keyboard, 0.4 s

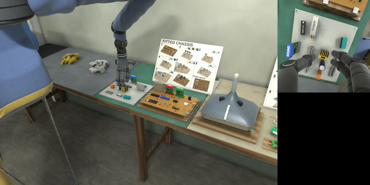R -133 684 1227, -1 100 0, -36 0 -93, 45, tips 0 -34 177, 15 33 178, -15 33 178. Base. Camera 1520, -3 53 85, 100 6 0

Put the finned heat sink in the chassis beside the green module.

> f3
